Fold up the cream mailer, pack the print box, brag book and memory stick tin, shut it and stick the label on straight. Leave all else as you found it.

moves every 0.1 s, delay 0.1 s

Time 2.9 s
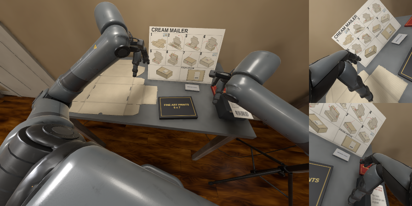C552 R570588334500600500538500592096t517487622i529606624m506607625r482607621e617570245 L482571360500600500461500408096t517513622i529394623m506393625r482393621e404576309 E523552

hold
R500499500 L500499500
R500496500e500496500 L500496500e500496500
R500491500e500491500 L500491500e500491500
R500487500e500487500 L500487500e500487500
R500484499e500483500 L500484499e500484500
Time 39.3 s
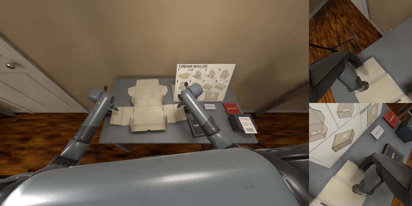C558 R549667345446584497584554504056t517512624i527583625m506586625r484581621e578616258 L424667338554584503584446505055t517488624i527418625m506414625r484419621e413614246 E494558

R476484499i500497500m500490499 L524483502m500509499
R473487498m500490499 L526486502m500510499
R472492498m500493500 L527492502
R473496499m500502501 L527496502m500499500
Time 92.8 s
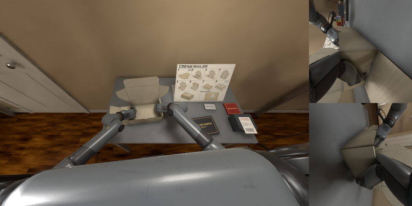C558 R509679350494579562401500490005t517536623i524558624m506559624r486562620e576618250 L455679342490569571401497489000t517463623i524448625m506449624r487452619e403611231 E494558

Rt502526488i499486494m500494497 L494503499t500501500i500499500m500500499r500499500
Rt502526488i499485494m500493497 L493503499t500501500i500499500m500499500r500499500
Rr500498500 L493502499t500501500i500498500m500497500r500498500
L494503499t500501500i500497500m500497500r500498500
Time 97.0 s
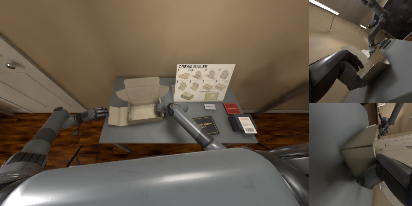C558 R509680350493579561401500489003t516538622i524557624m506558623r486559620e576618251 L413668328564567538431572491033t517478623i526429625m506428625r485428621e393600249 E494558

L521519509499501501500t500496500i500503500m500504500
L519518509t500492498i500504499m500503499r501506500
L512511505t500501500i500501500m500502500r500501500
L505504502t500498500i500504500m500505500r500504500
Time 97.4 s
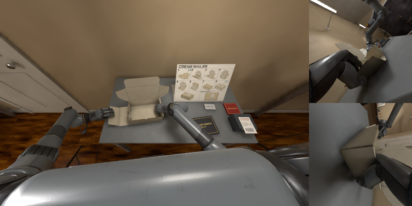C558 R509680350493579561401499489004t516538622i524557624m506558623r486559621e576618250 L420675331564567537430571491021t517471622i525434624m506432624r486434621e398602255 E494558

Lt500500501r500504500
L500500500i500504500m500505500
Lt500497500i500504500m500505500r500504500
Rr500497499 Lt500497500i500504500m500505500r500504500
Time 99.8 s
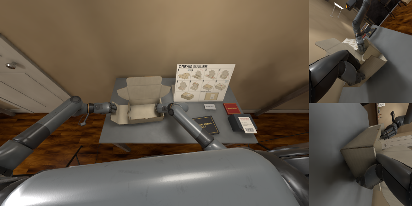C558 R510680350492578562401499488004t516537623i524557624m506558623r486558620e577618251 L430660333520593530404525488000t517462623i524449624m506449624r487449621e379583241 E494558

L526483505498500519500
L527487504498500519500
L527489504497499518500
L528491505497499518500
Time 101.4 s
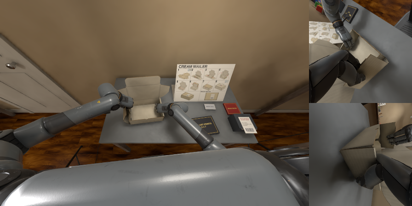C558 R510680350493578562401500489004t515537623i524557624m506558623r486558620e576618250 L448651335472593524404474488001t516465623i524447624m506447625r487446622e382581257 E494558

L475495496503500482500t500510499i501485500m500488499r499486500
L478493495502500485500t500504500i501493501m500495500r500495499
L480492494502500487500t500506501i501492501m500493501r499494499
L481491494501500487500t500506500i501494500m500493500r499494499
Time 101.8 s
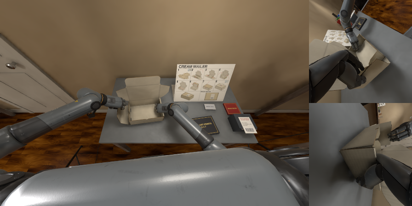C558 R510680350492578562401500488004t515537623i524557624m506558623r486558620e576618250 L438649332494596528401498487017t516471623i525438625m506439625r486438621e375572246 E494558

L482490494501500487500t500506500
L482491494501499488500t500501500i500499500m500498500r500498500
L478498495500497486500t501500500i500499500m500499500r500499500
L472505497498495484500t501497500i500501500m500501500r500501500
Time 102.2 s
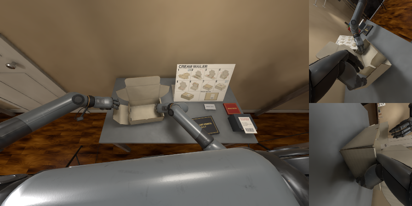C558 R509680350492578562401500488004t515537623i524557624m506558623r486558620e576618250 L430645330512595530403517485026t516475623i525433625m506433625r486433621e372567239 E494558

L467511499496492482500
L464517499496490481500i500501500m500501500r500501500
L471527498498489480500t500496500i500502500m500502500r500501500
L480535498500488480500t500499500i500501500m500501500r500501500e518540494
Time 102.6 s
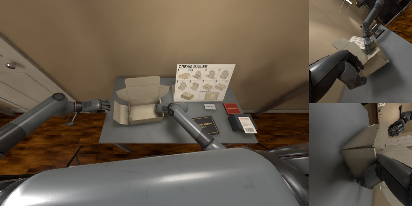C558 R510680350493578562401500488004t515537623i524557624m506558623r486558620e576618250 L417653329535589529414543471022t517473623i525434624m506434625r486433621e376579233 E494558

L485541498501487479500t500496500i500502500m500501500r500501500e524543499
L488540497502487481500t501490498i500506499m500503499e528544502
L494526498501492488500t500501500i500500501m500499500e521529501
L499510499i500498500m500499500e508510501
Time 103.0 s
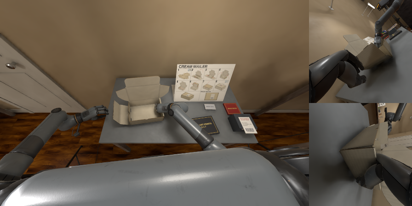C558 R510680350493578562401500488004t515537623i524557624m506558623r486558620e576618250 L413667328552577538435564460013t518466622i525438624m506436624r486434621e387595233 E494558

Lt499506501
L500500500500500501500
hold
L502501501500500500500
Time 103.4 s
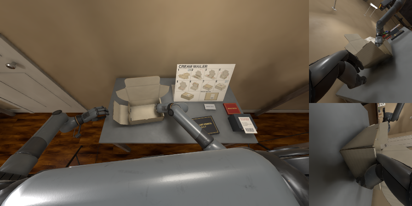C558 R509680350492578562401500488004t515537623i524557624m506558623r486558620e576618250 L412667328552577538435564460021t517472623i525434624m506434624r486434621e387596233 E494558

L510506502501499497500
L518512504503498494500t500501500i500499500m500499500r500499500
L521514504504498493500
L521514504504498493500t500503500i500498500m500497500r500497500e522521506
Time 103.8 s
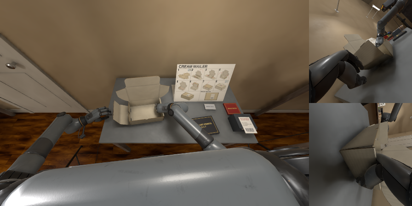C558 R509680350493578562401500488004t515537623i524557624m506558623r486558620e576618250 L419671329556571542440570461022t517472623i525434624m506434624r486434621e392601235 E494558

L519511504503499494500m500498500r500498500e521518505
L517507503503499496500t500504500i500497500m500497500r500497500e514511504
L514502503t500504500i500496500m500496500r500496500
L512498502501500499500m500497500r500497500
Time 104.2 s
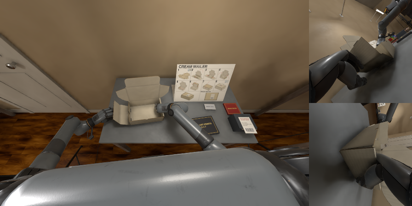C558 R509680350492578562401500488004t515537623i524557624m506558623r486558620e576618250 L426674331560565546446576463029t517476623i526431624m506430624r485430621e398607236 E494558

L511496502t500505500i501494500m500495500r500495500
L511496502501500500500t500503500i500497500m500497500r500497500
L511496503t500506500i501492500m500494500r499494500
L511496503502501500500t500503500i500495500m500498500r500498500
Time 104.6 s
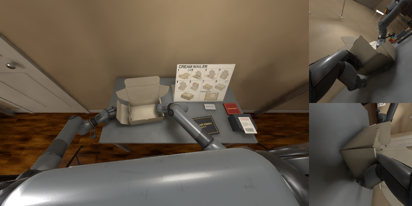C558 R510680350493578562401500489004t515537623i524557624m506558623r486558620e576618250 L431672332560564547446576465038t517481623i526426624m506425624r485425621e399607235 E494558

L511496503503501499500t500507500i501490500m500493500r499494500
L510495503503501499500t500503500i501494500m500498500r500498500
L510495503504502499500t500507500i501489500m500493500r499493500
L510495504505502499500t500502500i501494500m500498500r500498500
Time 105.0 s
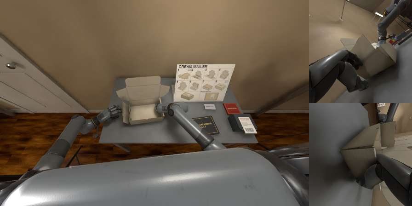C558 R509680350492578562401499488004t515537623i524557624m506558623r486558620e576618250 L435670333562561549446579470051t517486623i527418624m506420624r484420621e400608235 E494558

L512495504506502499500t500507500i501490500m500493500r499493500
L513494504507503498500t500502500i500495500m500498500r500498500
L513494504507504498500t500507500i501490500m500493500r499493500
L513493505508504499500t500503500i500495500m500498500r500498500
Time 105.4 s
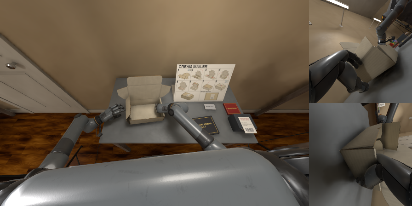C558 R510680350492578563401499488004t515537623i524557624m506558623r486558620e577618250 L440667334566554552447583480062t517491623i527411625m506415625r484415621e403610237 E494558

L513494506508505499500t500506500i501492500m500494500r499494500
Rm500495498 L514494506509507500500t500503500i500496500m500498500r500498500e504501517
L515494507510509500500t500504500i501494499m500496500r500496500e504499520
L517496507509509501500e506500521
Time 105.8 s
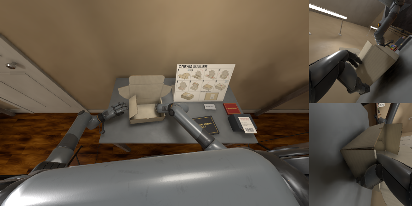C558 R510680351491577563401498488004t515536623i524557624m506557623r487557620e578618251 L445663337571546552447585497070t516496623i527411625m506410625r484410621e405611244 E494558

L520498507507509504500
L522500507505508506500m500500501
R497504499t505528488i499487495m500495498r500498500 L524502507504508508500i501488499m500501500
L525504507503507510500t500498500i500496500m500503500r500503500
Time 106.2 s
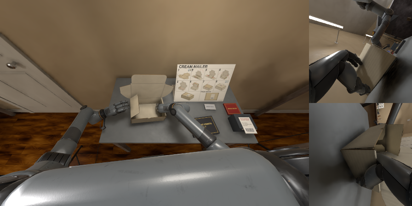C558 R512680351490577563401498487004t516536623i524556623m506556623r487556620e580617252 L449661339576545548444582512069t516498623i527416624m506409625r483409621e406609251 E494558

L525507507501505512500i501491500
L524510507499502513500t500497500i500496501m500502500
Rr500498499 L521511508498500514500t500496500i501486502m500503500r500503500
L518511507498499515500i501490503
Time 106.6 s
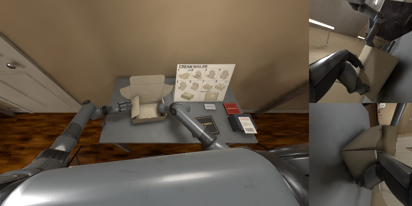C558 R513680351492577563401500488004t514531624i524551622m506553622r487554620e579617251 L452663340571556544433572516055t516495623i525437620m506412625r484412621e404608252 E494558

R488503497t506533486 L515510506499498514500i501489505m500501500r501507500
L514509505499498512500t500496500i502476504m500504500r500503500
L512507505499499508500i503471505m500503500r500502500
Li503464505
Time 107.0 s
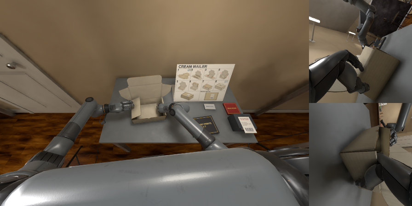C558 R512680352494577564401501489005t513530624i524550622m506552621r487553619e578618251 L453664341560567543422561515046t517491623i525441618m506415625r484416621e401607250 E494558

Li504461505
Li504457503
Li504454502
Li505452501
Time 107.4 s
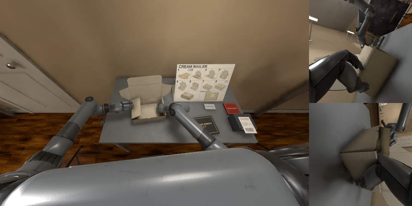C558 R513680352494577564401501489005t513529624i524549621m506552621r487553619e578618251 L452665341560567543421560515047t517490623i525437620m506416625r484416621e401606250 E494558

Li505452499
Li505451498
L517505503500499500500
hold
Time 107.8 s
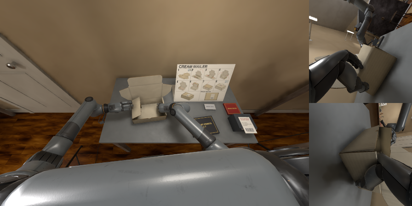C558 R513680352493577564401501488005t513529624i524549621m506552621r487553619e579617251 L452665341559568543421560515049t517490623i525433621m506416625r484416621e401606249 E494558

hold
L512503503501502492500
L507501502502505485500
L504499502502506482500i504456496
L503498502502505483500t500501500i504458494
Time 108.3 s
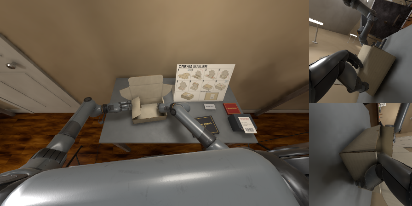C558 R513680351491577563401499487004t513531624i524550622m506552621r487553619e579617251 L450664340571558541431570520054t517490623i526422623m506416625r484416621e405607257 E494558

L506497501501504486500t500503500i504462493m500498500r500498500
L508497500500502489500t500502500
L509497500500501490500t500504500i503472493m500496500r500496500
R490503498 L507498500500500492500i501490497
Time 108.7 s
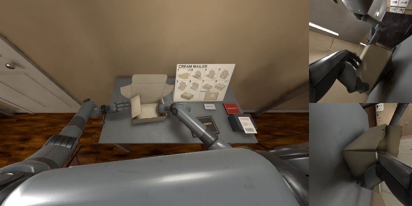C558 R510680350487576563401496484004t514535623i524554623m506555622r487555620e579617251 L450661340584540537449583525074t517492623i530389619m506414625r484415621e412606267 E494558

L500499500500500496500i498521506m500497500r500497500
Li497527508
Lt501494501i498516506m500501500
Lt501487500i499508503m500504500
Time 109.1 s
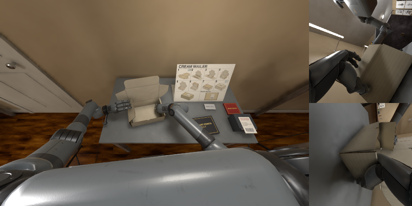C558 R509680350491577563401499487003t513535623i524554623m506556623r487557620e577618250 L451661340586536537454585525071t516496623i528405624m506411625r484412621e414605270 E494558

Lt501481499i500508501m500506499
Lt501480498i499510501m500506499
Lt501489499i500508500m500502500
Lt500517501i500499499m500495501
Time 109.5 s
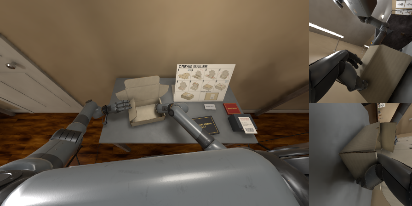C558 R509680350491577563401499487003t513535623i524554623m506556623r487556620e577618250 L451661340586536537454585525046t517478623i527414626m506418624r484411621e413605270 E494558

Lt500523501
Lt500524499
Rt508530487i499491496 Lt500514498
Lt500500499
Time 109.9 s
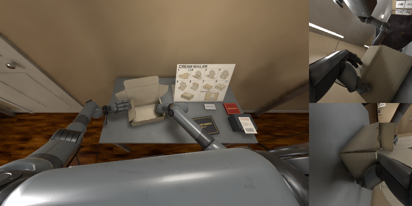C558 R509680350492577563401500488004t513535623i524554623m506556623r487557620e577618250 L451661340586536537454585525072t517500623i527412625m506412625r484411621e413605270 E494558

Lt500494501
L502501501499498502500t500492502i500502500r500499500
L504502501498495506500t500496501i500499500m500499500e486509472
L506503500498492508500t500499500i500498500m500498500r500498500e483509464
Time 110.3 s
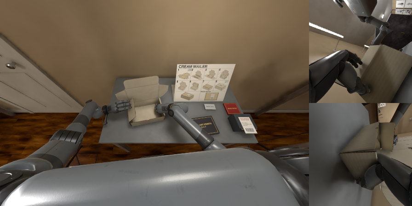C558 R509680350492577563401500488004t514535623i524554623m506556623r487557620e576618250 L452661340584538538451584523068t517497624i527412625m506412625r484411621e411607264 E494558

L508503500499491509500i500497500r500499500e485508465
L507503500499492509500t500502500i500499500
L506502500498493509500t500496500i500504500m500502500
L505503500498495510500t500487500i499509500m500506499r500502500
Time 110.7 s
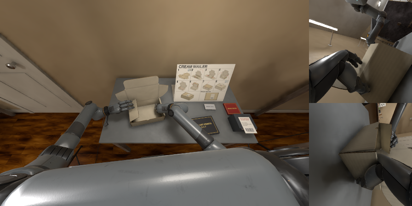C558 R509680350492577563401500488004t514535623i524554623m506556623r487557620e576618250 L454663341573550547438577515070t517497624i528410625m506410625r484410621e405609251 E494558

Rt509530487 L504504500498496511500t501475499i499515500m500509499
L504505501498497510500t501484499i499510500m500505499r501507500
L505505500499498510500i499508499m500505500r501508500
L506505500499498511500t502497499i500504499r501511500
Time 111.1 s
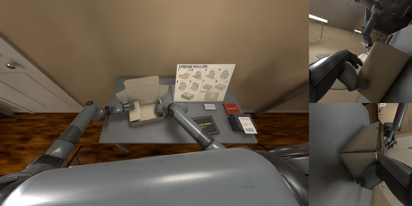C558 R510680350492577563401500488004t514534623i524554623m506556623r487557620e577618250 L455665341561562549426567508051t515486624i527420625m506418624r484414621e401608245 E494558

L505505500498498511500t502499500i500501500
L504506500498497510500
L503507499499497510500t502494500i500503500m500504500r500505500
L502507499499497511500
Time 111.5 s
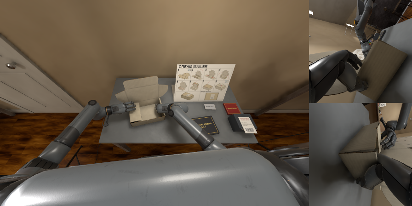C558 R509680350492577563401500488004t514534623i524554623m506556623r487557620e577618250 L456667340549572550416554504050t516487624i527420625m506421624r485423621e397605242 E494558

L502508499499497511500t501494499i500504500r500504500e489491499
L502507499499498508500t501494499i500504500m500503500r500503500
L501504500499499504500i500504500r500503500
Lt501495500i500504500m500503500r500503500
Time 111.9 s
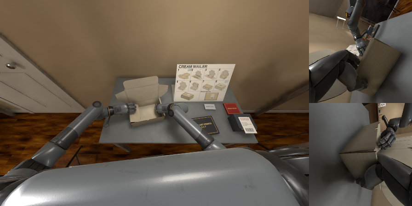C558 R509680350492577563401500488004t514534623i524554623m506556623r487557620e577618250 L456669340537578551410543500042t516483623i526424625m506425624r485428621e394602242 E494558

Li500504500
Lt501494500m500502500r500502500
L500503500499500501500
L500505500499498505500t501496500
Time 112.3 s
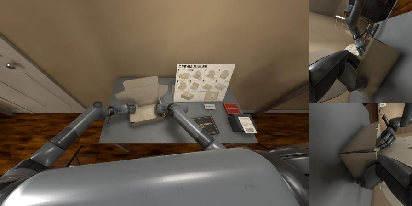C558 R509680350492577563401500488004t514534623i524554623m506556623r487557620e577618250 L456669340536578551409542500039t516482623i526425625m506428624r485431621e394602242 E494558

L500508500498496510500t502495499
Rt510530487r500495498 L500509500498495512500
L499508500498495512500t501494499i500505499m500502500r500502500
L498507499498495512500t500495500i500506499m500503500
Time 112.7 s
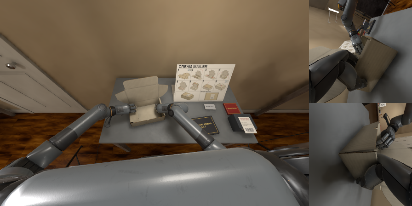C558 R509680350492577563401500488004t514534623i524554623m506556623r487557620e576618250 L456672340522583551405529493035t517478623i526426625m506428624r485432621e389597244 E494558

L498506499498495511500t500494500i500506499r500502500
L498505499498495510500t500494500i500506500m500503500r500502500
L498504499498495509500t501493499i499506500m500503500r500503500
L498504499498496507500t501492498i499507499m500504499r500503500
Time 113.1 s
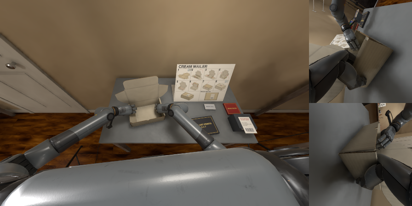C558 R509680350492577563401500488004t514534623i524554623m506556623r487557620e576618250 L455674339505587549402513485024t517472623i525432624m506432624r486434621e389598243 E494558

L497504500499497505500t501492498i499508498m500505499r500504500
L496504500t501492498i499508498m500505499
L495503499t501492498i499509498
L494503499500500500500t501492498i499509498m500504499r500502500
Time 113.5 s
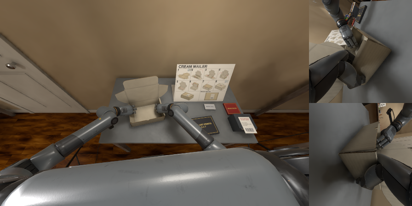C558 R509680350492577563401500488004t514534623i524554623m506556623r487557620e576618250 L454675339498588548402508482016t517467622i525434624m506436624r486438621e391600241 E494558

L494503500500501499500t501491498i499510498m500505499r500503499
Lt501491498i499511498m500506499r500504499
R502503500 L495502500t502490497i499512497m500506498
Lt502488496i499513496m500508498
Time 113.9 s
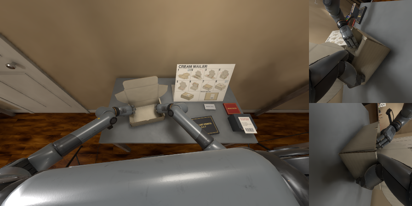C558 R509680350492577563401500488004t514535623i524554623m506556623r487557620e576618250 L453675338500588548402509483013t517465622i525435625m506436624r486438621e390598242 E494558

Lt502487496i499514496r500504498
Lt502487496i499514496r500505498
L496503501501499501500t503486495i499514496m500508497
L497504501504498504500t503485495r500504499
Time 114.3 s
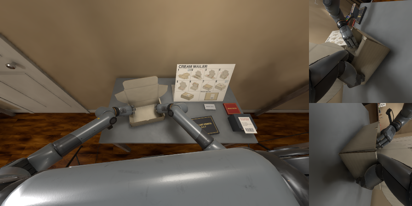C558 R509680350492577563401500488004t514535623i524554623m506556623r487557620e576618250 L453675338500587548402509483011t517464621i525436625m506437624r486439621e390599241 E494558

L498506501508497507500t503484494i499514495m500508496
L498507501511496509500t504482494i499515495m500509497
L498508501511496509500
L497508501t504481493i499515495m500509497r500505498
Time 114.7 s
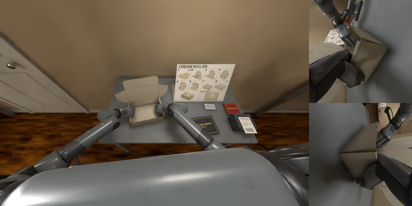C558 R509680351492577563401500488004t514535623i524554623m506556623r487557620e576618250 L453675339489580559402502479008t516463621i525439624m506439624r486440621e398607232 E494558

L497508502502499502500t505479492i499515495m500510496
R502503500 L497509502
L497509502
L497509502
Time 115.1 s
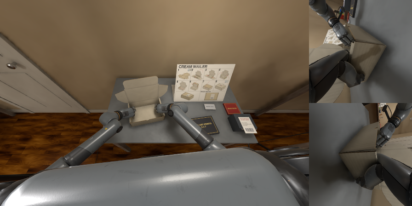C558 R509680351492577563401500488004t515535623i524554623m506556623r487557620e576618251 L453676339486577562402501478004t516462621i524443623m506442624r486442620e400608231 E494558

hold
hold
Rt509525490i499494498m500496498 L497512501t505483493i499508497m500506497r500502500
Rt508522492i500496499m500497499 L497515501t505486495i500506498m500505498
Rt508519493i500497499m500498499r500495498 L497517501t503488496m500503499r500501500
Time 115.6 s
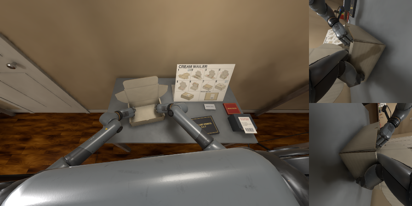C558 R509680351492577563401500488004t515535623i524555623m506556623r487557620e576618251 L453677340486577563402501478004t516463622i524443623m506442623r486442620e400608231 E494558

Rt507518494i500497499 L497516501t503490496
Rt507516495i500498499m500498499 L497516500t502490497i500505499
Rt506515495r500495498 L497517500t502491498m500502500
L497517500t503491498i500504499
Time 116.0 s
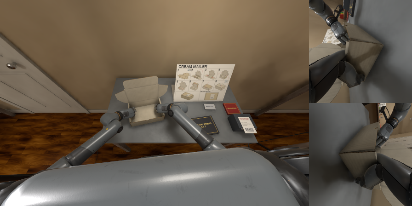C558 R509680351492577563401500488005t516535623i524556623m506557623r486558620e576618251 L453679340486577562403501477005t515464622i524443623m506442623r486442620e400609232 E494558

Rt505514496m500498499
R501503501t504513496 Lt503491497
Li500503499
Ri500498500
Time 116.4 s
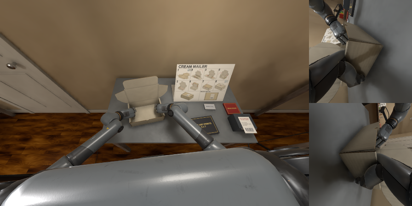C558 R509680351492577563401500488005t516535623i524556623m506557623r486558620e576618251 L453679340486578561403500477006t515465622i524444623m506443624r486442620e400609233 E494558

L496516500t503491497
Rt503513496 L496518500
L496520500
L495522500
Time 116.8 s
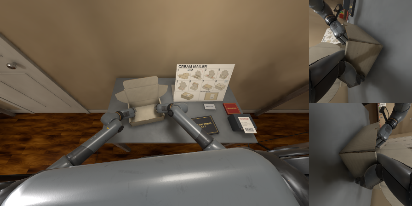C558 R509680351492577563401500488005t516535623i524556624m506557623r486558620e576618251 L453680340486579560403501477006t515466622i524444623m506443624r486442620e400609234 E494558

L495522500
Rt503512496
hold
hold
L494509499
